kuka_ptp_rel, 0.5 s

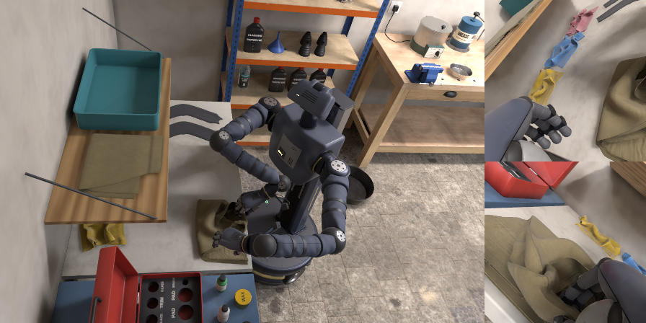R joints 94 -10 -104 112 50 -115 133, 409 90 837, 29 -8 -95, 92 -26 30, 2, tips 16 42 122, 21 59 126, 4 59 125, -13 54 121, -27 55 109. L joints 90 46 -65 66 116 -85 -51, 613 250 1003, 4 -14 -99, -26 95 -14, 50, tips 15 -15 124, 21 -79 125, 4 -79 125, -12 -80 122, -28 -81 109. Torso joints 557. Base. Camera 1112 750 2204, -47 -49 -73, -80 58 13

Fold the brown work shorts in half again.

R: GRIP(48.2)
R: SET_thumb({thumb_x -3.7, thumb_y -53.8, thumb_z 13.7})
R: SET_index({index_x 0.8, index_y 38.0, index_z 6.1})
R: SET_middle({middle_x -0.7, middle_y 27.6, middle_z 3.3})
R: SET_ring({ring_x 0.8, ring_y 26.1, ring_z -0.8})
R: SET_little({little_x -0.9, little_y 24.8, little_z -0.1})
L: PTP_REL {A1 0.00, A2 -0.03, A3 -0.01, A4 -0.05, A5 -0.01, A6 -0.01, A7 -0.02}
L: GRIP(50.1)
